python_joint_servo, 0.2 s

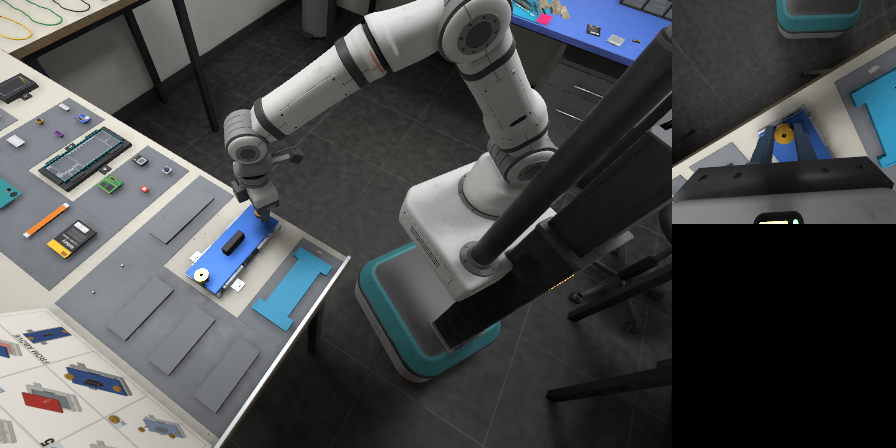R joints -74 36 91 0 54 -20, 222 559 41, 0 0 -100, -100 -6 0, 27. Torso joints 442. Base. Camera -217 654 700, 44 -30 -85, -46 -88 7
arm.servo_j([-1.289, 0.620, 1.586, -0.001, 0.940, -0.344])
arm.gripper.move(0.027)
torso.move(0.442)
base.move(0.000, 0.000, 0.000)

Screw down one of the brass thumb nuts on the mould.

arm.servo_j([-1.289, 0.621, 1.583, 0.001, 0.934, 0.161])
arm.gripper.move(0.001)
